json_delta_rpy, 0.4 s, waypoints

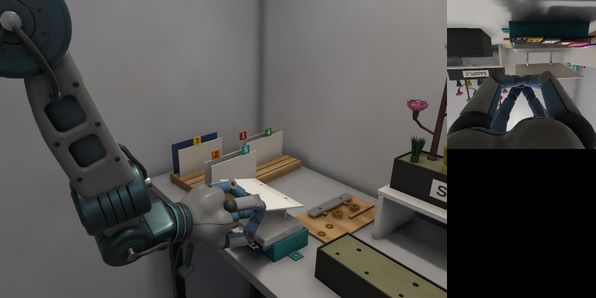R 729 -88 129, 97 3 -25, 16 69 70, 2, tips 0 -10 156, 11 0 156, 0 11 156, -11 0 156. Base. Camera 354 -504 471, 55 75 -37, 80 -60 -2

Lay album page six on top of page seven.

{"arm": {"position": {"x": 0.2, "y": 0.8, "z": -8.0}, "rotation": {"roll": 0.0, "pitch": -0.1, "yaw": 0.1}, "grip": 0.00, "thumb": {"thumb_x": 2.0, "thumb_y": 22.0, "thumb_z": -15.0}, "index": {"index_x": -26.0, "index_y": 1.0, "index_z": -18.0}, "middle": {"middle_x": 5.0, "middle_y": -28.0, "middle_z": -20.0}, "ring": {"ring_x": 32.6, "ring_y": 1.0, "ring_z": -24.8}}, "base": {"forward": -0.1, "left": 0.0, "turn_left": 0.0}}
